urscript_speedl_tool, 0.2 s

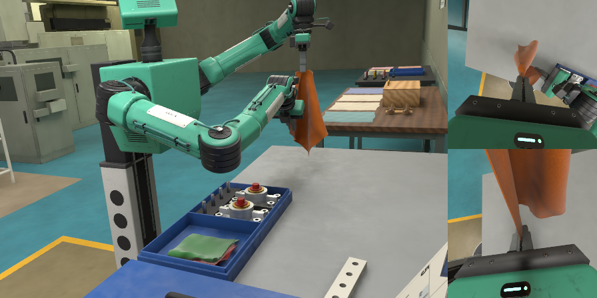R 219 324 1371, 26 77 59, 91 1 -42, 2. L 273 131 1435, -1 100 0, -23 0 -97, 3. Base. Camera 526, -2 27 96, 100 7 0

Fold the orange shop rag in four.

speedl(in_tool([-0.038, 0.013, -0.060, -0.01, -0.32, 0.00]), a=5) # right
rq_move(249) # right
speedl(in_tool([0.002, -0.008, 0.013, -0.02, 0.04, -0.59]), a=5) # left
rq_move(241) # left
set_base([0.000, 0.000, 0.00])
